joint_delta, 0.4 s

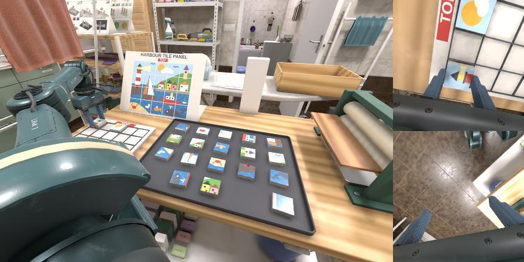R joints -13 131 37 94 -48 103 -153, 380 -338 1098, 0 0 -100, 0 100 0, 110. L joints 87 94 -80 32 -95 94 -120, 175 811 837, 0 -1 -100, -85 -53 0, 47. Torso joints 249. Base. Head 49 34. Camera 88 67 1196, 55 62 -56, 75 -66 0

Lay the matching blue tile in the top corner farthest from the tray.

L490501483502523486501515
